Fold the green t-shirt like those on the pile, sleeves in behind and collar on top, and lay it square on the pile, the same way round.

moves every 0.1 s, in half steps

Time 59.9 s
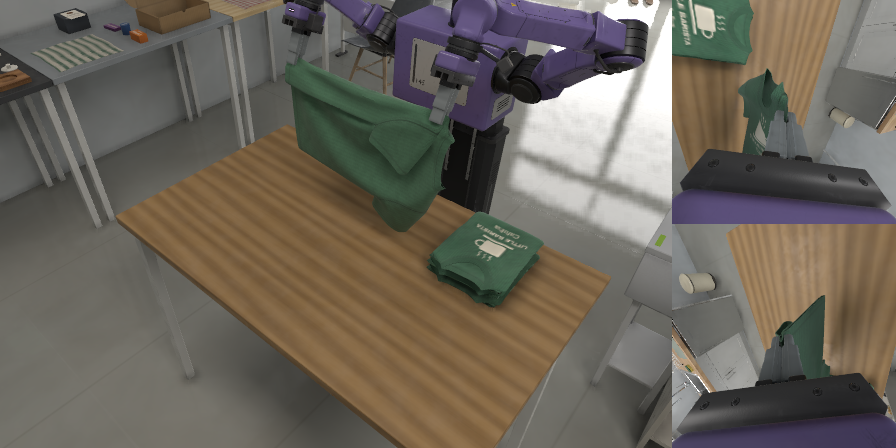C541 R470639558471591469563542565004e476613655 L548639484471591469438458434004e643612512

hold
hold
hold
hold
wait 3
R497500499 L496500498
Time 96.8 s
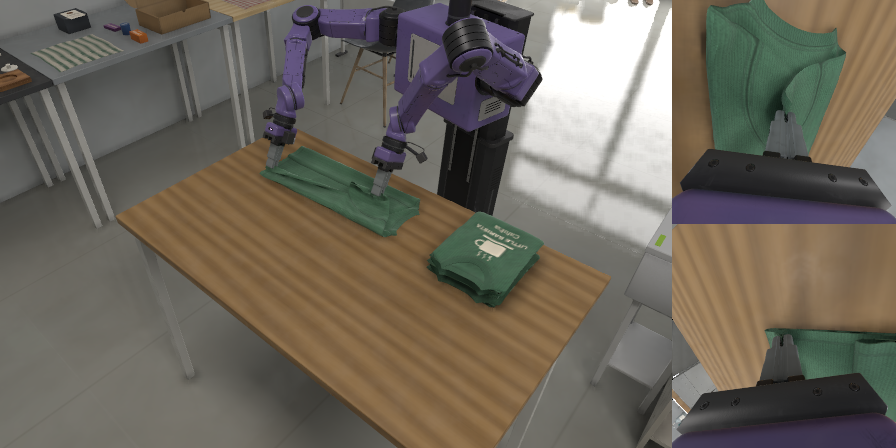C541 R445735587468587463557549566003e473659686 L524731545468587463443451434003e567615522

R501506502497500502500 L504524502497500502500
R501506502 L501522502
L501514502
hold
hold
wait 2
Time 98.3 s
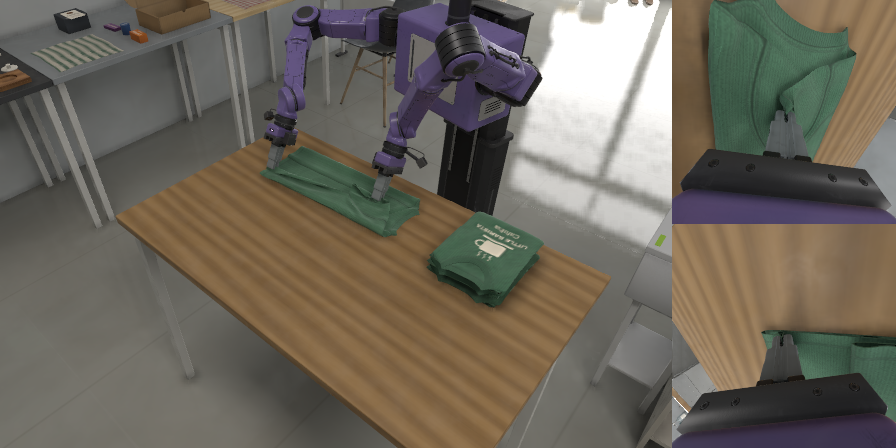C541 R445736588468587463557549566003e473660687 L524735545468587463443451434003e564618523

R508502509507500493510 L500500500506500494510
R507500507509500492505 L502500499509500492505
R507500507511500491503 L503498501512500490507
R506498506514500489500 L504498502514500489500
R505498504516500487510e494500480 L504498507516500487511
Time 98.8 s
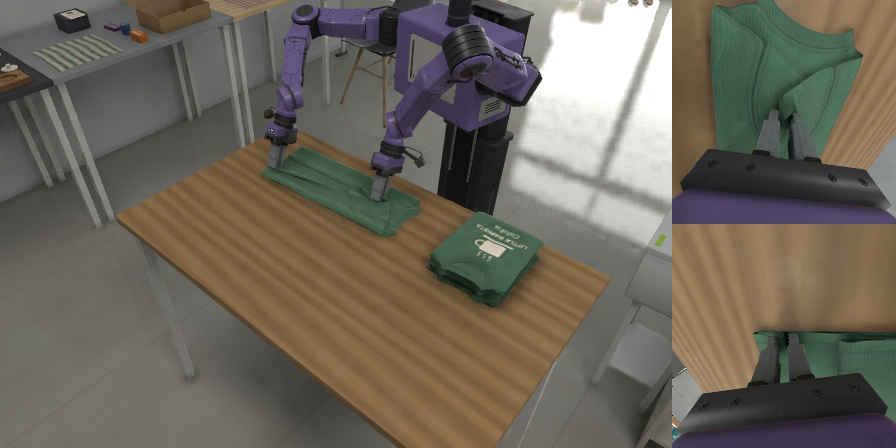C541 R447736590474592470560540569016e473658685 L524735545475592470440461430018e567617519

R505498504517500486500 L505498508516500487500e520506475
R505500508515500486500 L507498507516500487500
R508500509514500489500 L509498511514500489500
R509498511512500490500 L511498514512500490500
R513498513512500490500 L514498517512500490500
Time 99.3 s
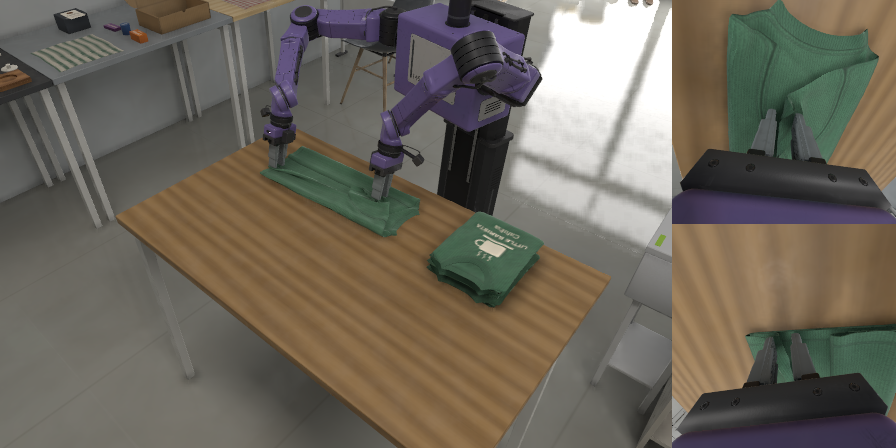C541 R449736591484597482564524573023e472658681 L526734547484597481437475427025e571618515

R513500516511500491500 L516500518512500490503
R514500517511500491500 L517500520511500491500
R516500518511500491500 L519500521509500492500
R516500518509500492500 L519498521509500492500
R515500516507500493503 L516496518507500493500
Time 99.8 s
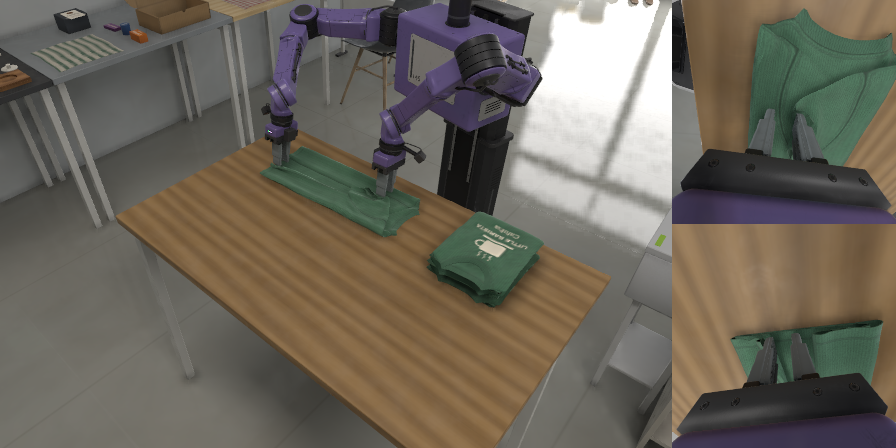C541 R452736595491599489565514575023e471656680 L530734551491599489435486425028e573619513

R511496514507500496500 L514494515506500494500
R510488512507500496503 L511490514506500494504
R509480511505500497500 L510482512
R509474511504500495503 L510476512505500497500
R509468511 L509470511
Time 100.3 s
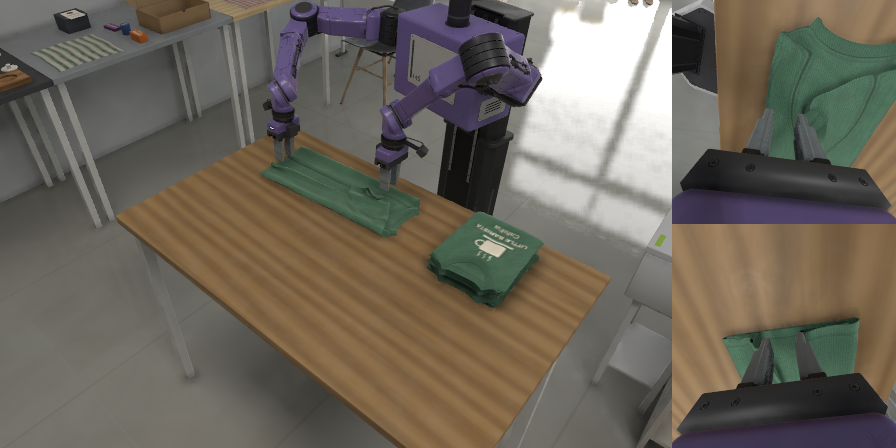C541 R455733598495600494565507575032e472654681 L533731555495600494435493425032e575618512

R509464511503500498503 L506466506503500498505e524492489
R509462511505500497500 L501464502503502498500
R508460512505502497504 L496462500504502495503
R508456512504504495500 L489460498504504495500
R504452514502506496504 L484454498502504496504
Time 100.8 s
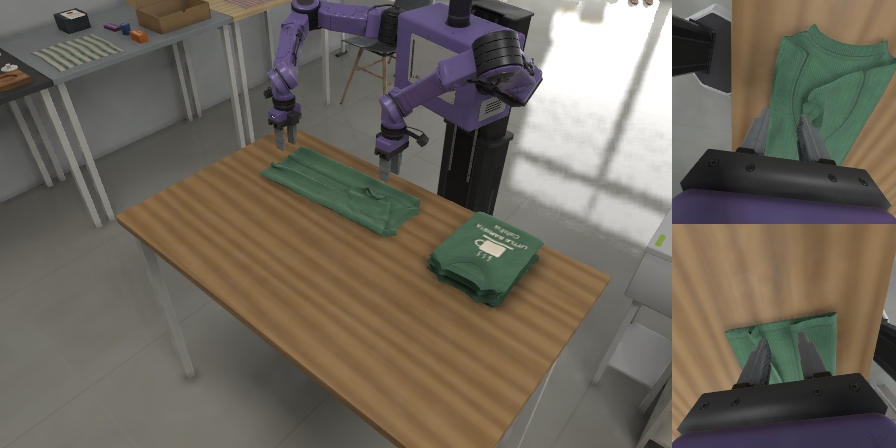C541 R457724601497600497566504575039e473650683 L533723556497600497434496425040e580615510

R503446515503506498500e506484517 L478450495503506498500
R504442517503508498504e506486513 L474444493503508498504
R504436517503508498500 L469442489503508498500
R503438515502508496500 L468442487502508499500
R502458511 L476460492502506499500
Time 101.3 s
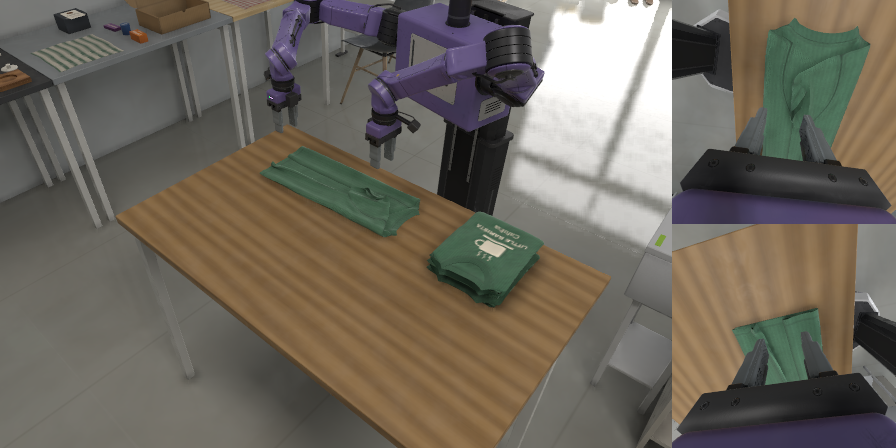C541 R457709605500600499571501571047e474645687 L527709554499600500429499429048e585613509

R500482504502504499500 L489482498
hold
hold
hold
B500500496
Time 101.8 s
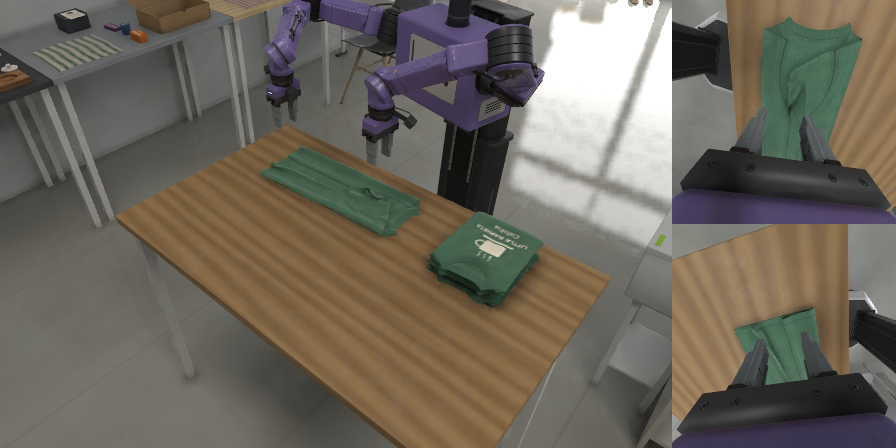C541 R457707605500600500572500569047e475644687 L525707554500600500428500430048e585613509

B500500483
R499500503 B500500464
L498500504 B500500448
R499500506 B500500438
R500500504 B500500436
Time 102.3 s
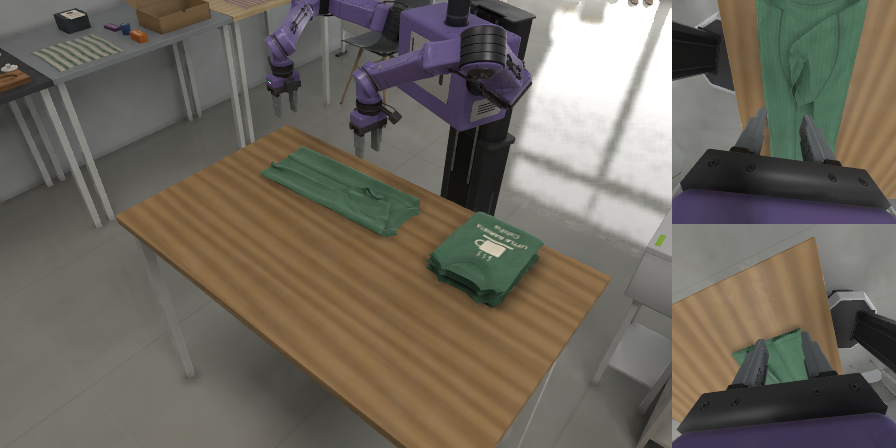C541 R456707625500600500581500559047e485644703 L516707564500600500419500441048e569613512

B500500440
B500500450
B500500465
L501500497 B500500484
R500500496
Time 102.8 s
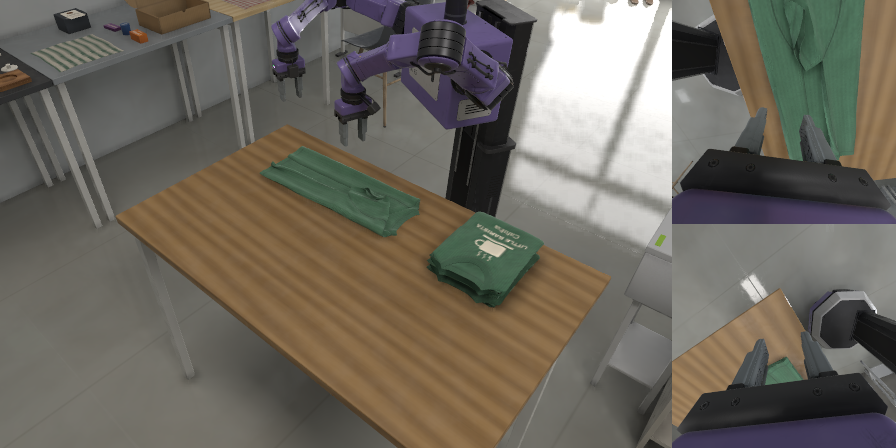C541 R459707647500600500589500545047e500644720 L508707577500600500411500455048e552613517

L502500496500500500500
hold
hold
hold
R500500500
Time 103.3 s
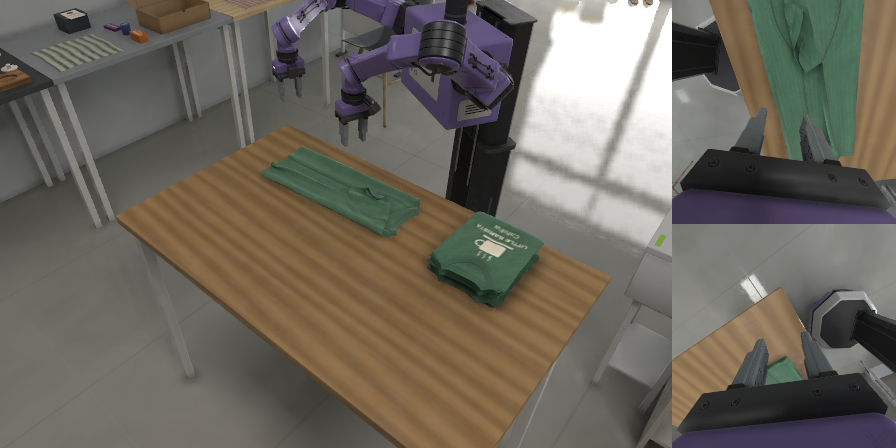C541 R458707646500600500589500545047e499644719 L508707576500600500411500455048e552613517

hold
hold
hold
hold
R501502494500506500500 L485500495500506500500
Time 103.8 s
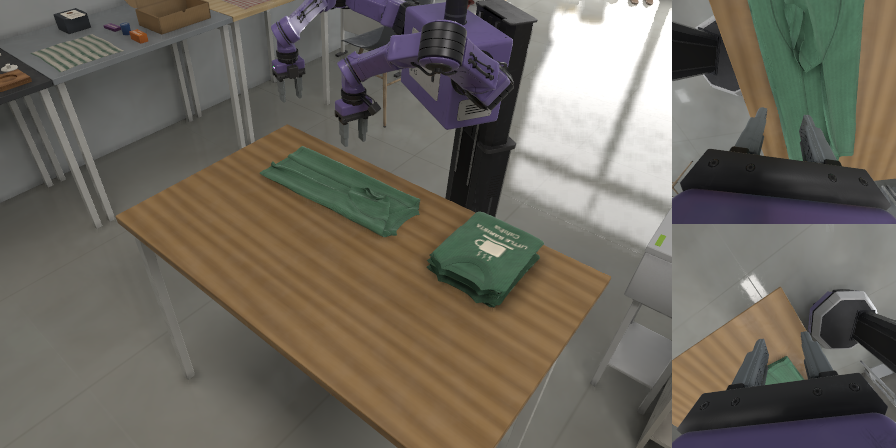C541 R458707646500600500589500545047e499644719 L508707576500600500411500455048e552613517

R503504486500514500500 L471500488500514500500
R503508479500520500500 L459502484500518500500
R504510476500522500500 L456502483500520500500
R506510477500522500500 L452502486500524500500
R506510477500524500500 L448502486500526500500
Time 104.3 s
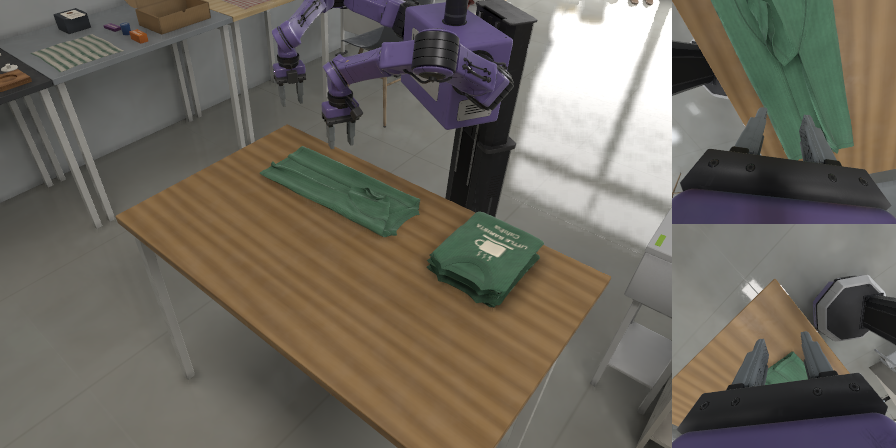C541 R460709641500600500596500529047e497643716 L498707573500600500404501470048e549617516

R507510474500526500500 L446504487500526500500e476530499
R506512472500528500500 L444506487498526501500e476532499
R508516471500528500500 L442508488499528503500
R508516471500530500500 L441510490501528502500
R509516470500530500500 L443510494500530500500
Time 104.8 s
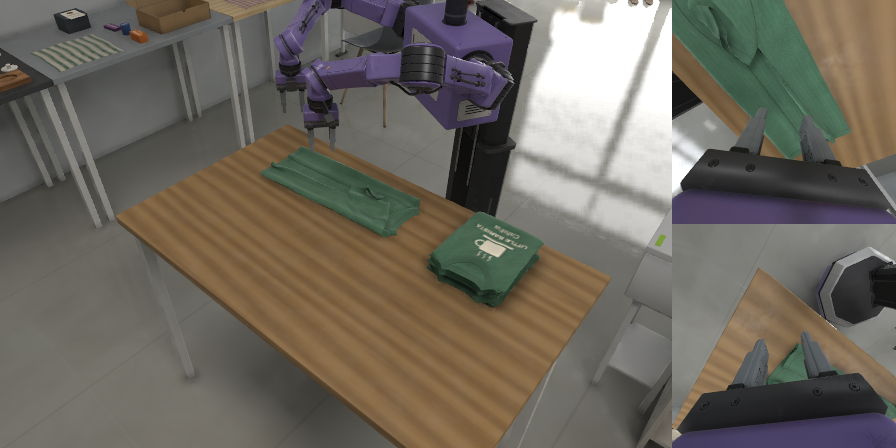C541 R461712634500600500600500506047e494642710 L484709570500600500400500493048e543624517

R509516470500530500500e488502477 L444510498500530500500
R509518470500532500500 L443510501498530501500
R508520468498532501500 L446512504499530503500
R509520470498530501500 L448514508501532502500
R511522469500528500500 L450516511501530502500
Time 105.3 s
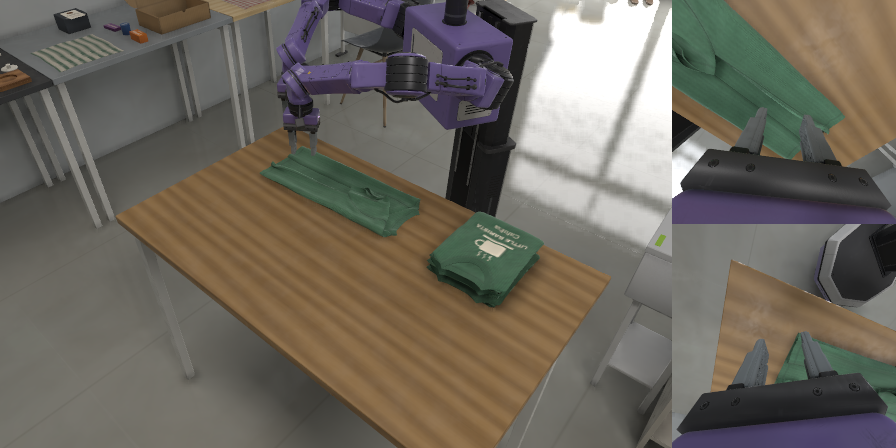C541 R463717627500600500598500480047e491641704 L471712571501600500402501519048e535631522

R511520469500528500500 L449518514501530502500
R511522469500528500500 L450522515498528501500
R510522472500528500500 L450526515498528501500e470544534
R510524472500526500500 L453530519501526502500
R511524474500526500500e491508475 L453534519501526502500
